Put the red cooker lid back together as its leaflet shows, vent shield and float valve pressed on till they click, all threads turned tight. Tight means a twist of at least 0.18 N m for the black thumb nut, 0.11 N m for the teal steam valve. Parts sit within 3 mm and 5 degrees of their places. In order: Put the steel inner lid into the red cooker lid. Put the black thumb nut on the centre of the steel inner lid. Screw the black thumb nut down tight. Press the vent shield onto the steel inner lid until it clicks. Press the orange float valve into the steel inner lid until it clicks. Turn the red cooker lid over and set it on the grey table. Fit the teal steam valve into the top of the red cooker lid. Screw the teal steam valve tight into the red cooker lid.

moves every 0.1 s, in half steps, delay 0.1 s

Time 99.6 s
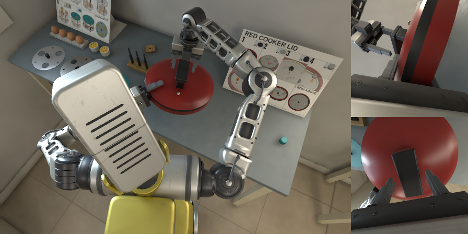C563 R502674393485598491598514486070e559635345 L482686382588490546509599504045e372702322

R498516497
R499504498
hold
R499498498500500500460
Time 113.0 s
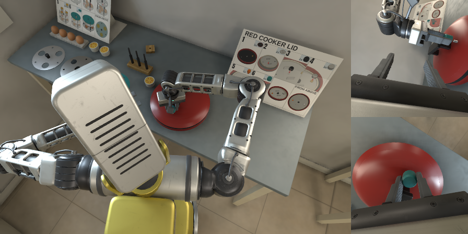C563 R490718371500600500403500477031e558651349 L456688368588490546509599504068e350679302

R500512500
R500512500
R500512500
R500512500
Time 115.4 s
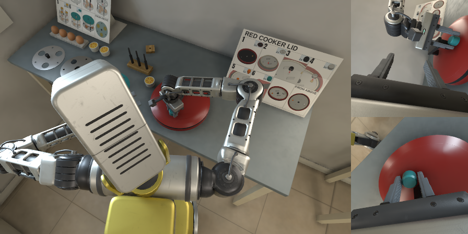C563 R490724370500600500432500573036e558654350 L456688368588490546509599504068e350679302

R500500500500386500500
R500500500500386500500
R500500500500394500500
R500498500500432500500
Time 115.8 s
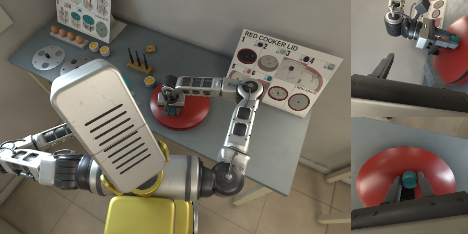C563 R490724370500600500400500497036e558654350 L456688368588490546509599504068e350678302

R500500500500482500492
R500500500500544500500
R501500502500592500500
R501500502500612500500e496492501
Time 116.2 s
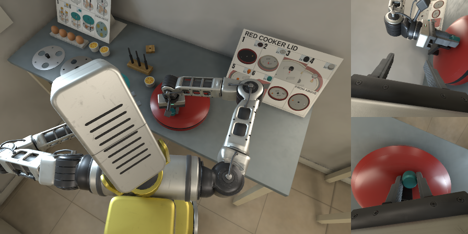C563 R490724370500600500400500501031e558655350 L456688368588490546509599504068e350679302

R501500502500616500500
R501500502500616500497
R501500502500606500500
R501500502500566500500
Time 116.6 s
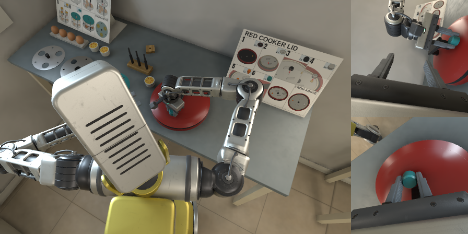C563 R490724370500600500435500576031e558654350 L456688368588490546509599504068e350679302

R501500502500518500505
R501500502500458500500
R500500500500408500500
R499500498500388500500
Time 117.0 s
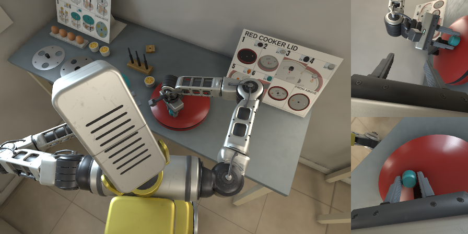C563 R490724371500600500432500573036e558654350 L456688368588490546509599504068e350679302

R500500500500386500500
R500500500500384500500e500496500
R500500500500392500500
R500500500500432500500
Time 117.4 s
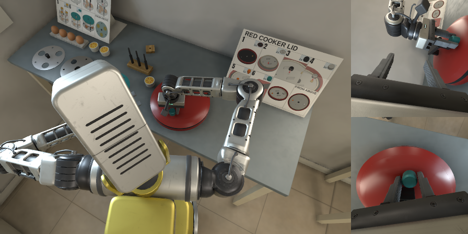C563 R490724371500600500400500497036e558655350 L456688368588490546509599504068e350679302

R500500500500484500492
R500500500500544500500
R500500500500592500500
R500500500500612500500
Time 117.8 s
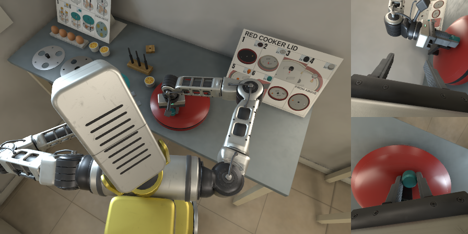C563 R490724371500600500400500501031e558655350 L456688368588490546509599504068e350679302

R500500500500614500500
R500500500500614500500e500494500
R500500500500608500500
R500500500500568500500
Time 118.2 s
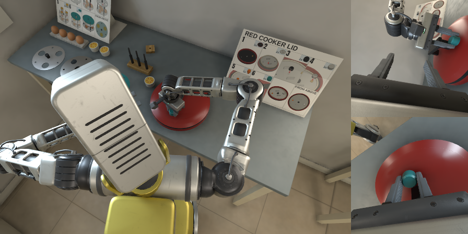C563 R490724371500600500435500576031e558654350 L456688368588490546509599504068e350679302

R500500500500524500500
hold
hold
R500500500500452500510
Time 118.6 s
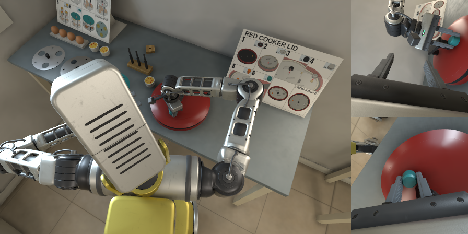C563 R490724371500600500451500587031e558654350 L456688368588490546509599504068e350678302

R500500500500404500505
R500500500500386500500
R500500500500386500500
R500500500500386500500
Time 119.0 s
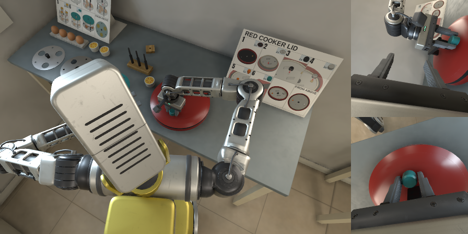C563 R490724370500600500407500538036e558655350 L456688368588490546509599504068e350678302

R500500500500394500500e496492501
R500500500500432500500
R500498500500482500492
R500498500500544500500
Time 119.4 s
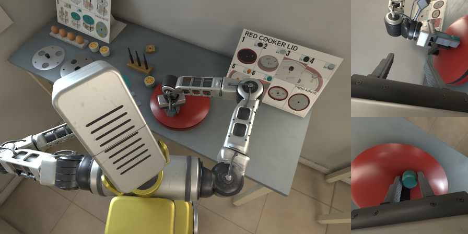C563 R490724370500600500403500477035e558654350 L456688368588490546509599504068e350679302

R500500500500592500500
R500500500500612500500
R500500500500614500496
R500500500500616500500
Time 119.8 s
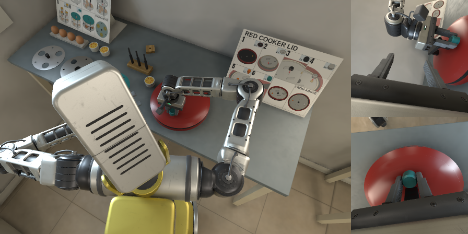C563 R490724370500600500409500542031e558654350 L456688368588490546509599504068e350679302

R500500500500608500500
R500500500500566500500
R500498500500516500510
R500498500500456500505
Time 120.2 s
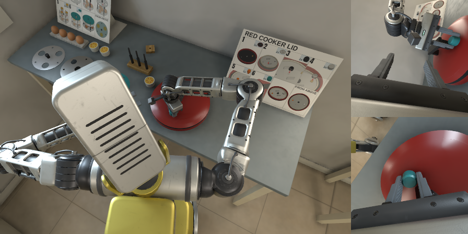C563 R490724370500600500450500587031e558654350 L456688368588490546509599504068e350679302

R500498500500410500500
R500500500500390500500e500496500
R500502500500386500500
R500502500500384500500
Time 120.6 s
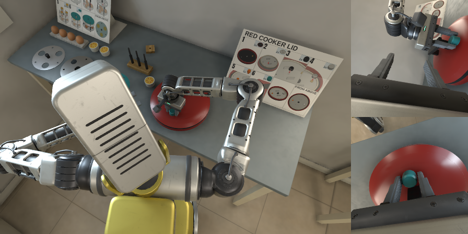C563 R490724371500600500408499538036e558654350 L456688368588490546509599504068e350679302

R500500500499392498500
R500500500500434500500
R499500498500484500492
R500500500500544500500
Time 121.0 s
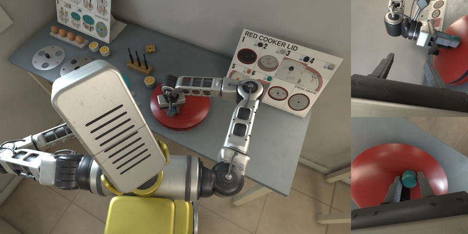C563 R490724370500600500402500478033e558655350 L456688368588490546509599504068e350679302

R500500500500590500500
R500500500500612500500e500494500
R500500500500614500497
R500498500500614500500
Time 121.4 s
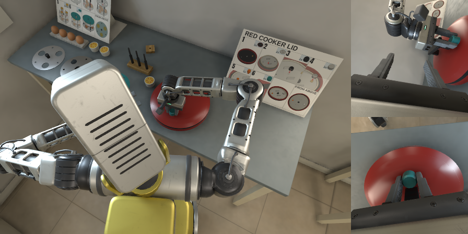C563 R490724370500600500409500542031e558655350 L456688368588490546509599504068e350679302

R500498500500608500500
R500498500500568500500
R500498500500516500505
R500498500500456500500
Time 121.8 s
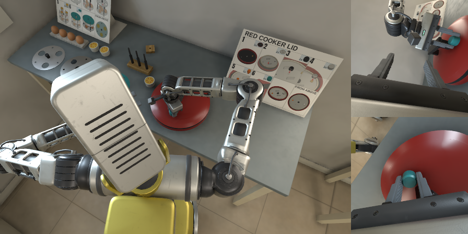C563 R490724370500600500450500587032e558655350 L456688368588490546509599504068e350679302

R500500500500410500500
R500502500500390500500e500498500
R500500500500386500500
R500498500500384500500
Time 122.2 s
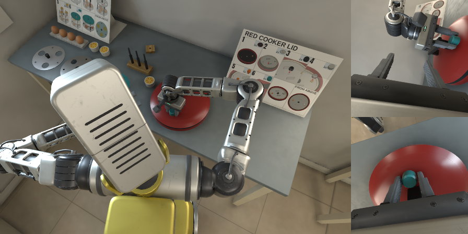C563 R490724370500600500408499538036e558655350 L456688368588490546509599504068e350678302

R500500500500392500500
R500500500500432500500
R500500500502484499492
R500500500500544500500
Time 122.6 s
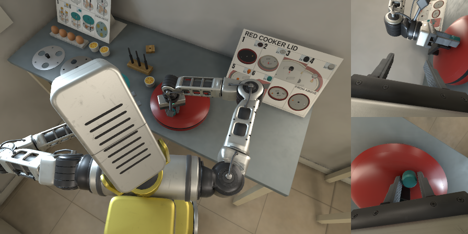C563 R490724370499600500403499478036e558655350 L456688368588490546509599504068e350678302

R500500500500592500500e496492501
R500500500500612500500
R500500500500614500496
R500500500500614500500
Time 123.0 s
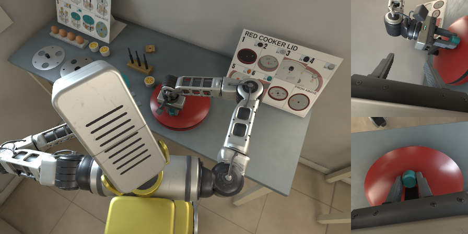C563 R490724370500600500409500542031e558654350 L456688368588490546509599504068e350679302

R500500500500608500500
R500500500500568500500
R500500500500524500500
hold
